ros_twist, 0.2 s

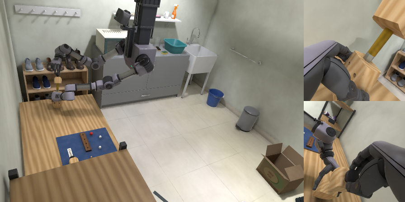R 663 -153 288, 13 40 -91, 40 82 42, 25, tips 14 25 124, 22 66 125, 5 65 125, -11 40 63, -27 38 56. L 690 -73 109, -13 -71 -69, -94 31 -15, 75, tips 16 -1 125, 25 -91 126, 5 -91 125, -15 -92 121, -34 -75 112. Base. Camera 877 1581 1200, -49 -69 -54, -86 47 18

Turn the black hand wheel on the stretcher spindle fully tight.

right_twist: {linear: {x: 0.000, y: 0.002, z: -0.001}, angular: {x: 0.13, y: 0.50, z: -1.15}}
right_gripper: {position: 0.010}
right_thumb: {thumb_x: 0.004, thumb_y: 0.013, thumb_z: -0.007}
right_index: {index_x: 0.000, index_y: -0.005, index_z: -0.005}
right_middle: {middle_x: 0.000, middle_y: -0.011, middle_z: -0.007}
right_ring: {ring_x: 0.000, ring_y: 0.000, ring_z: -0.005}
right_little: {little_x: 0.000, little_y: 0.000, little_z: -0.008}
left_twist: {linear: {x: 0.000, y: 0.000, z: 0.000}, angular: {x: 0.00, y: 0.00, z: 0.00}}
left_gripper: {position: 0.061}
left_thumb: {thumb_x: 0.000, thumb_y: 0.000, thumb_z: 0.000}
left_index: {index_x: 0.000, index_y: 0.000, index_z: 0.000}
left_middle: {middle_x: 0.000, middle_y: 0.000, middle_z: 0.000}
left_ring: {ring_x: 0.000, ring_y: 0.000, ring_z: 0.000}
left_little: {little_x: 0.000, little_y: 0.000, little_z: 0.000}
cmd_vel: {linear: {x: 0.000, y: 0.000}, angular: {z: 0.00}}
